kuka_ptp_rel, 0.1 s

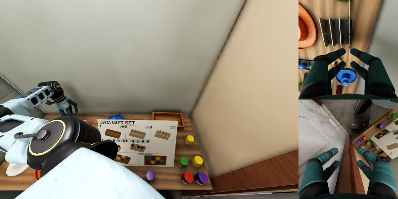R joints 19 132 25 131 -30 92 134, 259 -228 497, 0 0 -100, 0 100 0, 45, tips 19 -31 131, 19 30 131, -19 30 131, -19 -30 131. L joints 103 125 -113 69 -92 76 -7, 95 727 155, 0 -2 -100, 69 73 -1, 10, tips 19 13 130, 19 -13 130, -19 -13 130, -19 14 130. Torso joints 843. Base. Head 40 45. Camera 112 53 707, 54 45 -71, 64 -77 0

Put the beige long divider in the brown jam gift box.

R: GRIP(45.2)
L: PTP_REL {A1 2.78, A2 -1.55, A3 -3.91, A4 -4.77, A5 1.46, A6 -1.43, A7 -2.88}
L: GRIP(6.6)
L: SET_thumb({thumb_x 0.0, thumb_y 7.1, thumb_z 2.5})
L: SET_index({index_x 0.0, index_y -9.7, index_z 4.1})
L: SET_middle({middle_x 0.0, middle_y -9.7, middle_z 4.1})
L: SET_ring({ring_x 0.0, ring_y 9.7, ring_z 4.1})
